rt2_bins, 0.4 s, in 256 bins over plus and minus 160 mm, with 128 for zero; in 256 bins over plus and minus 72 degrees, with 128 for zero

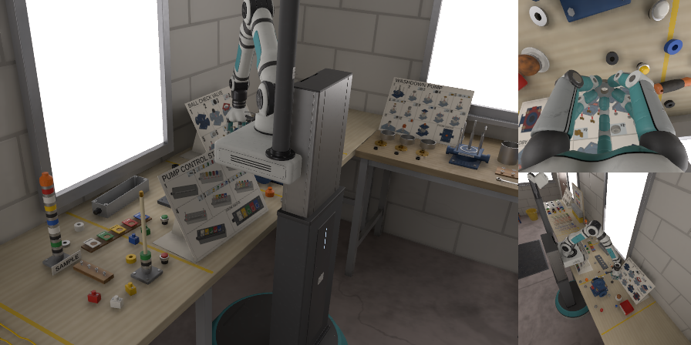R 426 -341 904, 0 -1 -100, 92 39 0, 24, tips 0 -20 146, 20 -6 146, 12 16 146, -12 15 146, -20 -6 145. Base. Camera -692 1415 1744, 45 -78 -43, -86 -51 4

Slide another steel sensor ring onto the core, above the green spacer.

0 120 195 166 128 128 142 241 128 128 128 128 128 128 128 128 128 128 128 128 128 128 128 128 128 128
